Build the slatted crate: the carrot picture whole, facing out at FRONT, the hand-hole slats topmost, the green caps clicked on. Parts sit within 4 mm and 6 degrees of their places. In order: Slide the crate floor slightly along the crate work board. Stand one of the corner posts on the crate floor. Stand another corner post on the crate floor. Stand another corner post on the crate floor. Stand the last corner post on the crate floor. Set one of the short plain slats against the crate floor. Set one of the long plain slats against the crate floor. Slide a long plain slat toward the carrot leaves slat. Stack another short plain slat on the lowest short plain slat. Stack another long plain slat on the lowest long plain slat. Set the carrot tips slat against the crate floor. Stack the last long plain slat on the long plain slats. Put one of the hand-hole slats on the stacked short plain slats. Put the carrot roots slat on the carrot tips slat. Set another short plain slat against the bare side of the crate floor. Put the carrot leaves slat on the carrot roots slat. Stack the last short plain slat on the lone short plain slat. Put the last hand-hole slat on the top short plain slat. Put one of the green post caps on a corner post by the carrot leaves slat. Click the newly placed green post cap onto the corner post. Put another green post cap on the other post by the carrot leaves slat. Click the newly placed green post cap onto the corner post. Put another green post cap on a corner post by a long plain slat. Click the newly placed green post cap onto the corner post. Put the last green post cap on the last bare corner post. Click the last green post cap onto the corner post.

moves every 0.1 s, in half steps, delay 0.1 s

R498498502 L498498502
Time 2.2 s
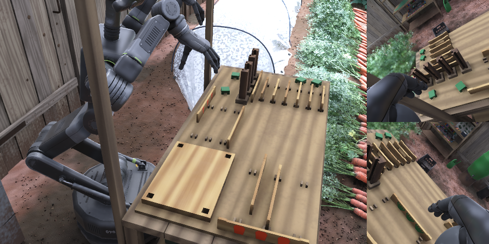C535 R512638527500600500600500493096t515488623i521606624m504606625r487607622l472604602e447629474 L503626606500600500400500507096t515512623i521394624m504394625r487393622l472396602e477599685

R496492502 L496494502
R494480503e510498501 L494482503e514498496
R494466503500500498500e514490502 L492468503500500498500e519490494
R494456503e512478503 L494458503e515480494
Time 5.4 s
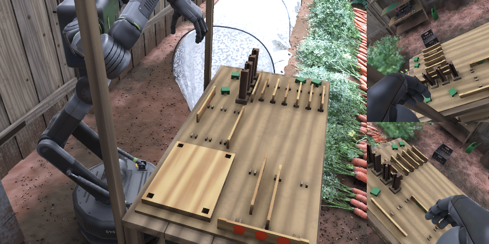C535 R499613537479595524597524492064t515507624i521586626m504587625r488587622l472594608e447603475 L497605609491599486402493517064t515493624i521414626m504414625r488413622l472406608e487586690

R424548557537516544500t500511500i500489500m500488500r500489500l500486501 L476604521486512516500t500494500i500502500m500501500r500505500
R428536556535518544500t500504500i500498500m500499500r500495500l500493500 L478604523490512515500t501477496i500511499m500505499r500504500l500507500
R434524554533520545500t502522496i500488498m500494499r500496500l500495500 L480604522492514515500t500499500i500504500m500504500r500503500l499503500
R440514553531522545500t500501500i500497500m500497500 L482606522494514517500t500493499i500506499l500504500
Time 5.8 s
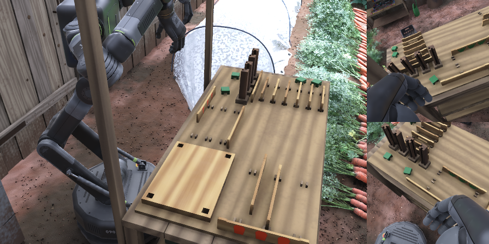C535 R483622550456573552583556491044t515518624i521576626m504577625r488576622l473578609e442610471 L492629613478595478405484527037t516475623i521425625m504421625r488422622l473420609e486605703

R444506553529522545500t500509498i500493499m500495499 L484604522498512514500t499508501i500499500l500502500e470566540
R447498552529524547500t499492501i500503500m500499500 L484606522500512514500e466560540
R453492550527524547500i500502500 L486604522501512512500t500505501e467556532
R461484547525526547500m500501501 L489606523503512512500e468554524
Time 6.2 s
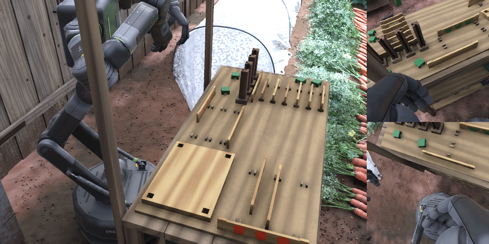C535 R470622562447542574557582494032t515524623i521571625m504572625r488574622l473575609e438613470 L488652617465591479411474537040t515480624i521426625m504425625r488424622l473422609e479621712

R469478546523526548500 L491606523505512511500e470550521
R475474543521524548500 L491606523507512511500e474546517
R480472540519524548500 L491604523507512509500e477540511
R486470540520524550500 L491606523509512509500
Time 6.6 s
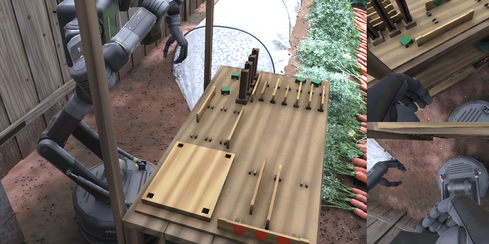C535 R464616572454510588524597502037t515521624i521572625m504573626r488574622l473575609e437614469 L485675622455588486417465543042t515482625i521425625m504425625r488424622l473422609e473632717

R492466537520524550500 L493606525511512509500
R500464532517524548500 L493604525511512507500
R503462530518524550500 L493604525511512507500
R509462529518522552500 L491604525513510505500
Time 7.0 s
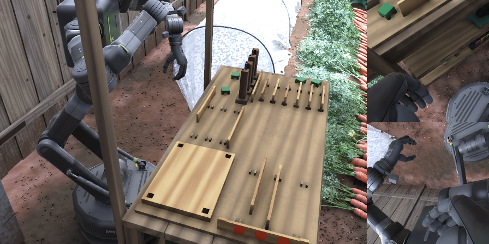C535 R464608580473482595488598515037t515521624i521572625m504573626r488574622l473575609e438615469 L483699628449586498424456548042t515482625i521425625m504425625r488424622l473422609e469641718

R513462527516522551500 L491602525515510504500e498530486
R519462524516522551500 L491602525515510504500e502530484
R525462523516522553500 L493606527514510502500e500534482
R529464521516520553500 L491604527512510503500
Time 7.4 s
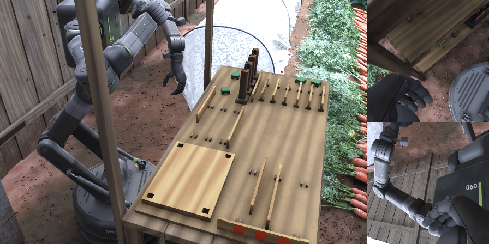C535 R468599586500465594455584531037t515521624i521572625m504573626r488574622l473575609e439616470 L481722634445583511430448548042t515482625i521425625m504425625r488424622l473422609e469648715

R532464519516520553500 L489602527512508503500
R536468514516520553500 L487604528514506500500
R540468514516518553500e510494503 L487604528514506500500
R542472511516518553500 L487602528512504501500
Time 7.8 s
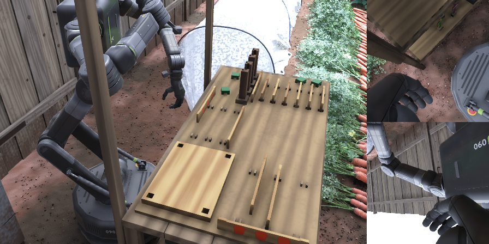C535 R477592589529460587433556548037t515521624i521572625m504573626r488574622l473575609e442616471 L479745640445580523434441547042t515482625i521425625m504425625r488424622l473422609e468657710

R545474509516520553500 L485602530512502501500e495540470
R547478507516520551500 L483602530510500501500e492538469
R549480505516518553500 L479602530510496501500
R552484500516518553500 L475602531510494499500
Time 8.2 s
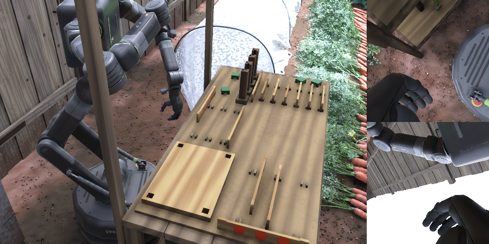C535 R488587591556467576425520563037t515521624i521572625m504573626r488574622l473575609e445615472 L476768647443577530436436542042t515482625i521425625m504425625r488424622l473422609e466666703

R554488498516520553500 L475602531508492499500
R554492496516520553500 L471600531506486499500
R554498494516520551500 L467596532504482500500
R553502492516522551500 L463596532502478498500e465544460
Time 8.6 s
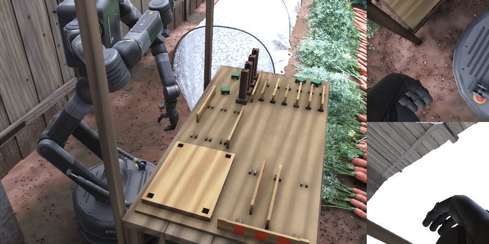C535 R501586589576485564435483574037t515521624i521572625m504573626r488574622l473575609e447613473 L469790654440575529433433533042t515482625i521425625m504425625r488424622l473422609e461676695

R553508488516524551500 L461594532500474498500e463544456
R551512484514524551500 L461584531498472498500e459542456
R550518482514526551500 L461572527498472496500e457540457
R548522479514526549500 L472550519498478496500
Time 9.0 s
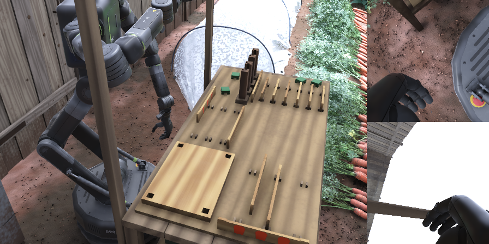C535 R513589586587511549461453580037t515521624i521572625m504573626r488574622l473575609e448609474 L461810660436575517428434520042t515482625i521425625m504425625r488424622l473422609e453686685

R545528475514526549500 L481532514498486498500
R541534471514528549500e502494502 L493516509500492498500
R537538468512530549500
R530544464510530549500
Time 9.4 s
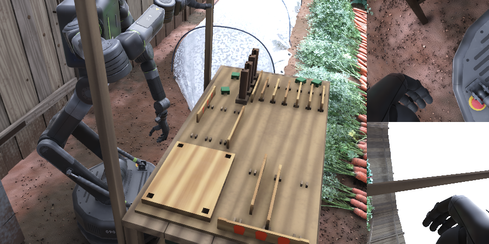C535 R523597579586539533499437578037t515521624i521572625m504573626r488574622l473575609e449606475 L457816662436576510425435513042t515482625i521425625m504425625r488424622l473422609e447691679

R524546461510532549500
R515550458507532547500 L500498500
R507554455505532548500
R499556452503532548500
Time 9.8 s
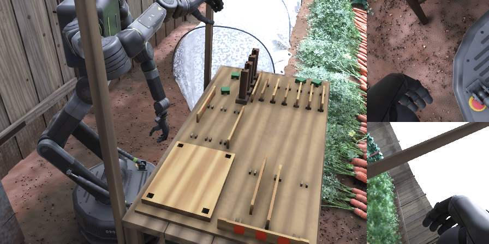C535 R527609570572567518540439569037t515520624i521572625m504573626r488574622l473575609e448604475 L457816662436576510425435513042t515482625i521425625m504425625r488424622l473422609e447691679

R490558451503532548500
R478560450504532550500
R468558451502530550500
R458558452500530550500e485490496
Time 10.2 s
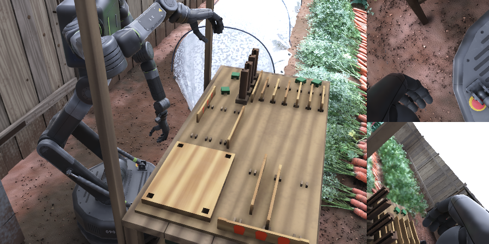C535 R523623558545589507574459553037t515520624i521572625m504573626r488574622l473575609e446603474 L457816662436576510425435513042t515482625i521425625m504425625r488424622l473422609e447691679

R450556453498528551500e483490494
R447548460497524547500
R448540468498518540500
R462526480499512530500
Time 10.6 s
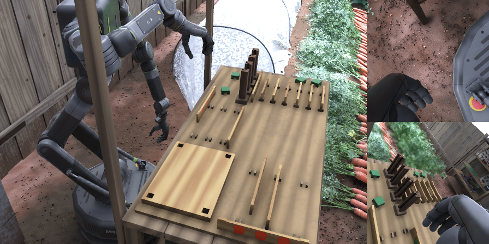C535 R510636548511599500592489537037t515520624i521572625m504573626r488574622l473575609e442602472 L457816662436576510425435513042t515482625i521425625m504425625r488424622l473422609e447691679

R475514489498508518500
R489504495499504508500
R498500500
hold
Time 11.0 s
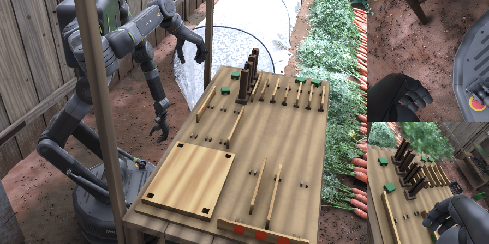C535 R505639546500600500595500532037t515520624i521572625m504573626r488574622l473575609e441603472 L457816662436576510425435513042t515482625i521425625m504425625r488424622l473422609e447691679

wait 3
R502498502
hold
hold
R500498502
hold
R500500500t500497500i500504500m500503499r500503500l500503500
R497504492500508500500t500493500i500508500m500507499r500507500l500507500
R492510481500518500500m500507500
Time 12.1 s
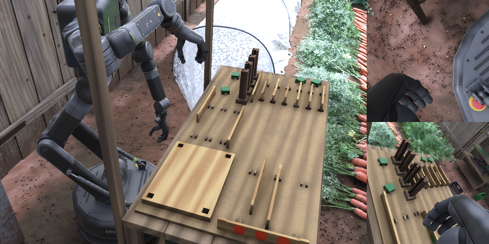C535 R505639545500600500595500532041t515519624i521575625m504575625r488575622l473577609e441603472 L457816662436576510425435513042t515482625i521425625m504425625r488424622l473422609e447691679

R486518467500528500500
R483526456500538500500
R479532442500548500500l500501500
R477534436498554500500
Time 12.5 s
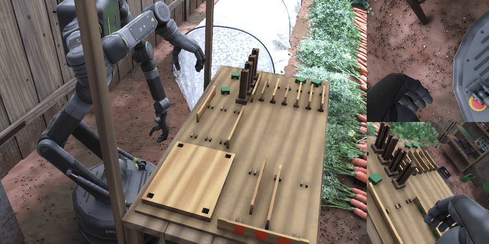C535 R502644537500600500600500508052t515514624i521580625m504581625r488580622l473582609e436605470 L457816662436576510425435513042t515482625i521425625m504425625r488424622l473422609e447691679

R475536434498556500500
R475538434500556500500
R477538436500554500500
R477536436498554500500
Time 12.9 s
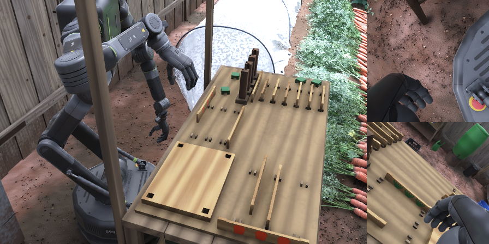C535 R496652522500600501594500466052t515514624i521580625m504581625r488580622l473583609e428610467 L457816662436576510425435513042t515482625i521425625m504425625r488424622l473422609e447691679

R477536436498554502500
R477536434498556502500
R477536434498556500500
R477536436500554500500
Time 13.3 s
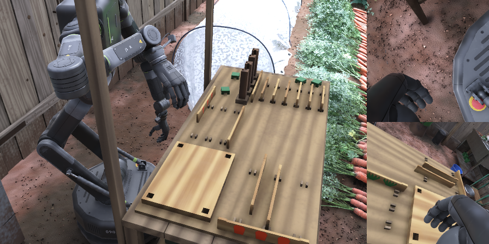C535 R491660508500600500572500430052t515513624i521580625m504581625r488580622l473583609e422614465 L457816662436576510425435513042t515482625i521425625m504425625r488424622l473422609e447691679

R477536436500554500500
R477536436498556500500
R477536436498556500500
R477536436498554500500
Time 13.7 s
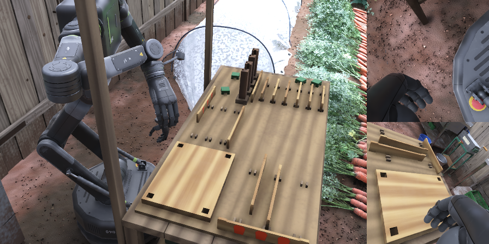C535 R485669493500600500537500407052t515513624i521580625m504581625r488580622l473583609e417616465 L457816662436576510425435513042t515482625i521425625m504425625r488424622l473422609e447691679

R477538434500556500500
R477538434500556500500
R477536434500554502500
R477534436498554502500
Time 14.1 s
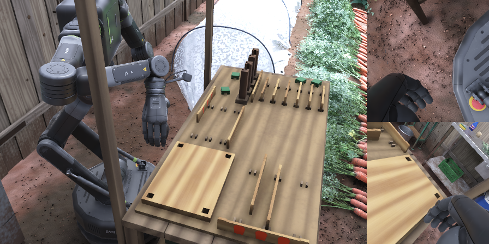C535 R480677478500600500496500400052t515513624i521580625m504581625r488580622l473583609e414618465 L457816662436576510425435513042t515482625i521425625m504425625r488424622l473422609e447691679

R480530444498548500500
R483526454498540500500
R488518467500530500500
R494512479500520500500
